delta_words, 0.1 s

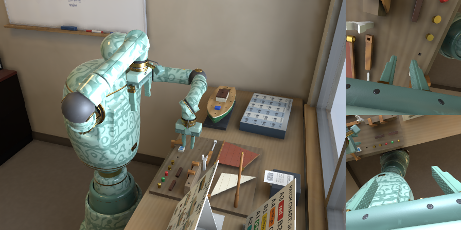R -119 522 1011, 0 100 0, -33 0 -94, 110. L 63 855 1198, -1 100 3, -94 -1 33, 28. Base. Camera 1800, 0 50 87, 100 1 0

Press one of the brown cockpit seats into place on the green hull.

R right 1 away 2 tipaway 0 L away 1 tipaway 0 B502475500
